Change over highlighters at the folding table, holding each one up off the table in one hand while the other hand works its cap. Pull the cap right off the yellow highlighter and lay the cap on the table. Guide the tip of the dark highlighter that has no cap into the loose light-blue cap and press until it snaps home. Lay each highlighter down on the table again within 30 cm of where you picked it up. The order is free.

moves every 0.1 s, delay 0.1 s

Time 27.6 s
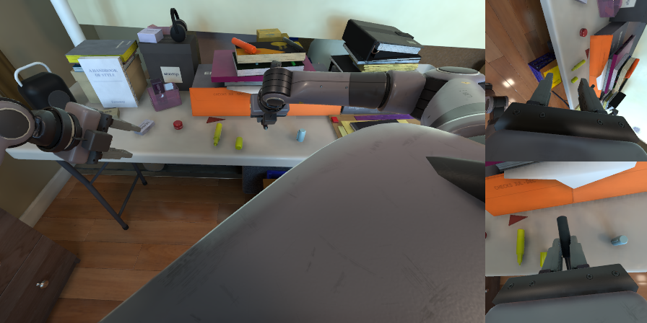C547 R512601382494579560599500510020e584554330 L437584337531571564535430562050e406565234

R459494474500482500500
R459494474500482500500
R459494473501482501500e482506507
R460494472501483501500e481506507
R460493472500482500500e478507507
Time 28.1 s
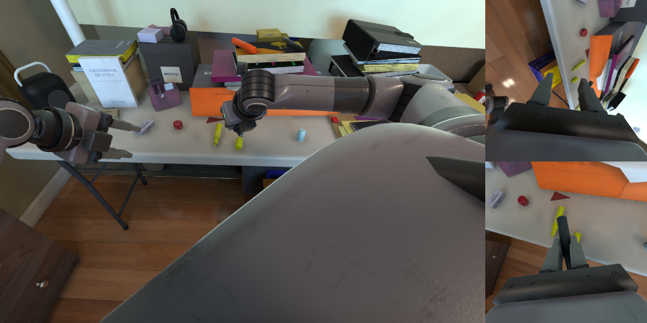C547 R492598369475579556592500540020e577558333 L437584337530571564535430562050e406565234

R460494473500482500500e476509506
R460494473500482501500e475507506
R460494472500482501500
R460493472501482500500
R461494472501483500500
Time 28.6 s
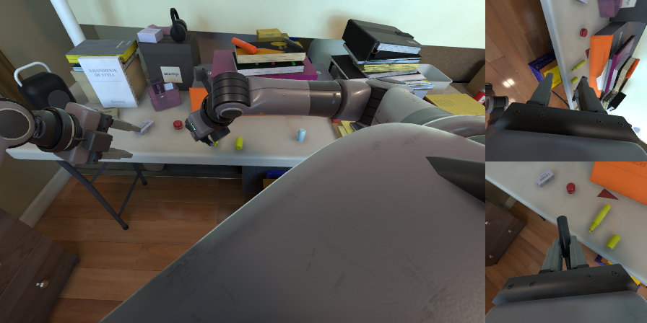C547 R470595354457578545573501568020e564562337 L437584337530571564535430562050e406565234

R462494473500483500500
R465494474500484501500
R472495480500487501500
R480497486500491500500
R490499493500495500500
